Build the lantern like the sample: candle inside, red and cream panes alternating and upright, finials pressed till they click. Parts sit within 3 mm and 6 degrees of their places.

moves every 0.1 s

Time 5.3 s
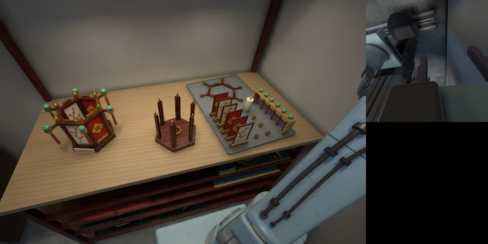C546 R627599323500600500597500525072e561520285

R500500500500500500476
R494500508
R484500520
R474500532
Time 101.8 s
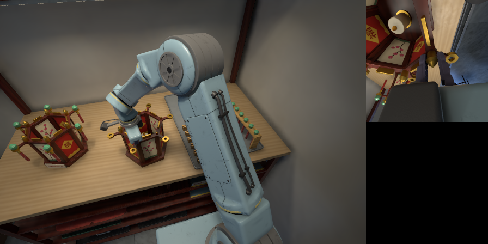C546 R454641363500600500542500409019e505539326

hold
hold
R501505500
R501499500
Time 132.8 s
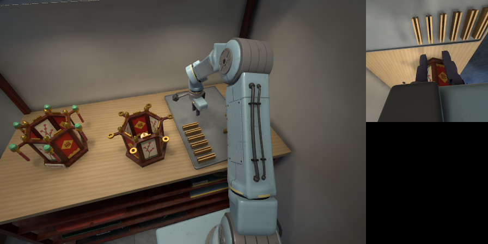C546 R519646410500600500542500409028e537549346

R549525502
R550526502
R548526502e529513508
R548528502
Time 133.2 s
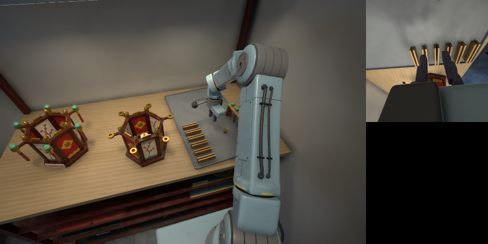C546 R541658410500600499542499409028e549553349

R546531502
R543533502
R534533501
R523529500
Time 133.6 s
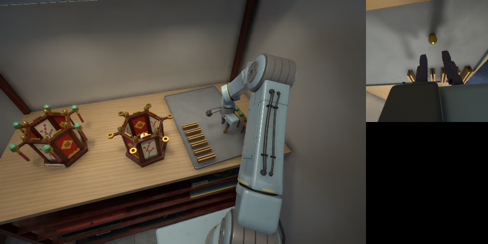C546 R557672411500600499542499409028e560562354

R512518500
hold
hold
hold
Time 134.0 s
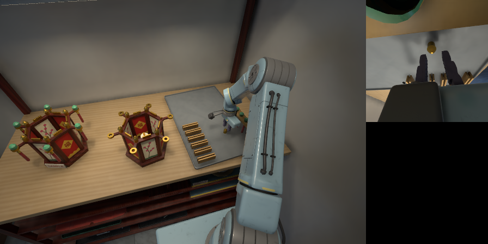C546 R559675411500600499542499409028e562565355

R499503500
R499507501
R499515501
R500520500500500500495
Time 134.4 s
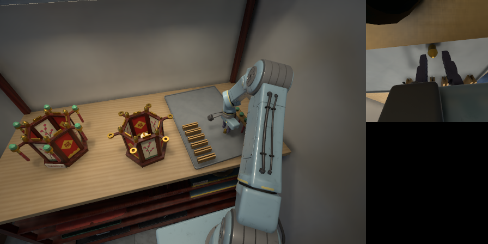C546 R559679411500600499542499409028e561567357

R500516499
R501508498
R501503498
hold
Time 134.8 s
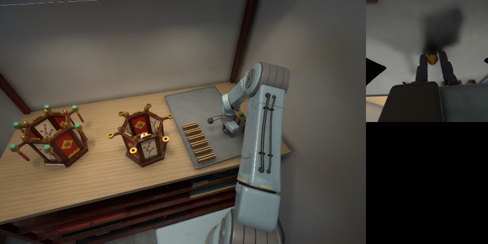C546 R559683411500600499542499409023e562570358

hold
R500499500500500500477
hold
hold
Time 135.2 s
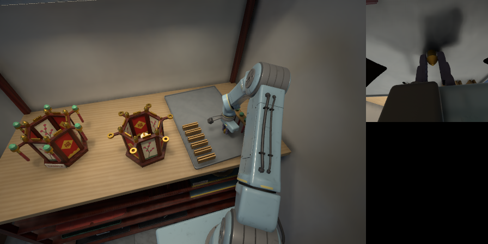C546 R559683411500600499542499409020e562570358

hold
hold
hold
hold
hold
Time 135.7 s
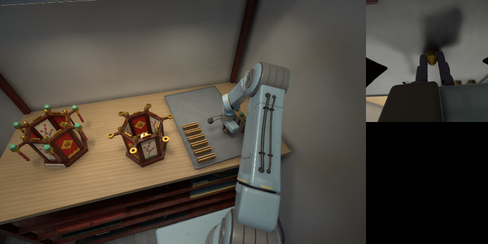C546 R559683411500600499542499409019e562570358

R499487500
R497473500e501483489
R486464497
R474463494
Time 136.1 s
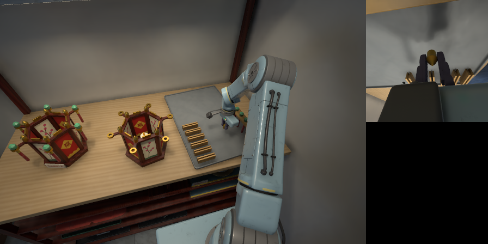C546 R555671410500600500542500409019e560563354

R464464493
R460467492
R458470492
R457471491
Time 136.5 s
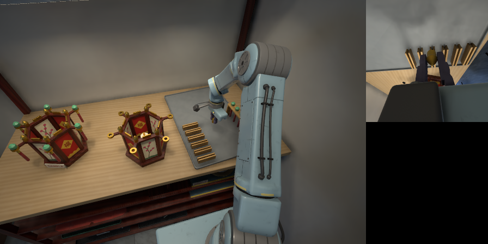C546 R537656406500600500542499409019e550552348

R456472491
R456474491e480485488
R454475491
R454476491
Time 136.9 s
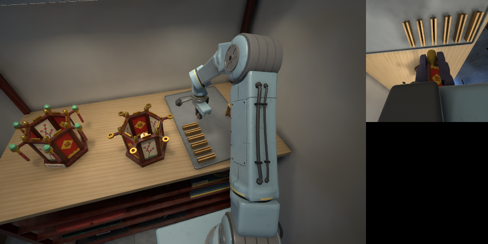C546 R518645402500600500542499409019e540545342

R454478491
R453479490
R452480490
R451482490
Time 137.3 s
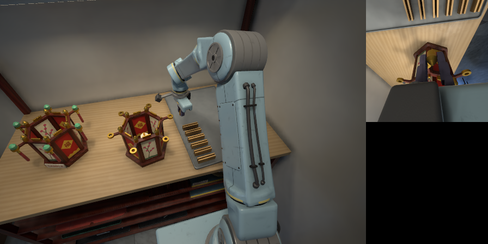C546 R500637399500600500542499409019e529542338

R451485490e479499495
R453490490
R462500492
R474509495
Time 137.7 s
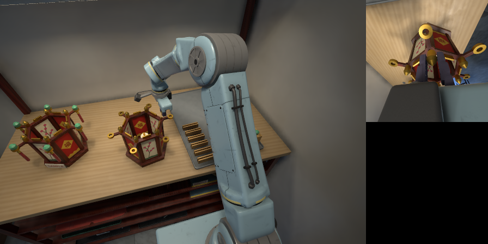C546 R479634394501600500542499409019e519542336

R488508498
hold
R500500500
hold
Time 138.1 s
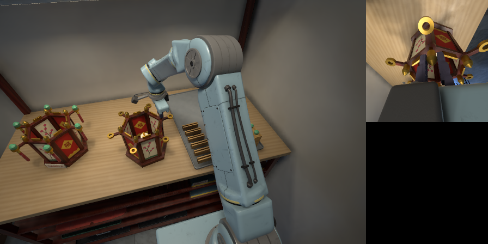C546 R477635394500600500542499409019e517544337

hold
hold
R500501500
R500504500
R500507500
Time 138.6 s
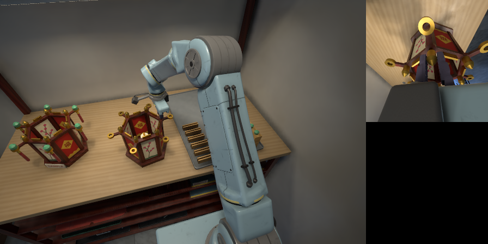C546 R477637394500600500542499409019e517544337

R500509500
R500514500
R500518500
R500515500
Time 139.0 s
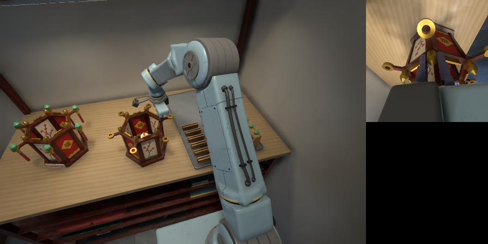C546 R476640394500600500542500409019e516545339

R500517500
hold
hold
hold
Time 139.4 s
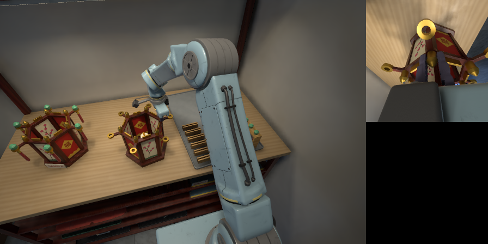C546 R476641394500600500542500409019e516546340

hold
R500506500
R500499500
R500498500
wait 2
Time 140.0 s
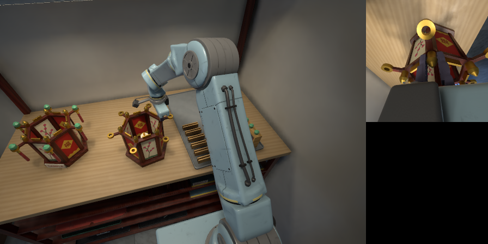C546 R477640394500600500542500409019e516545339

R500498500500500500510
R500498500500500500509
hold
hold
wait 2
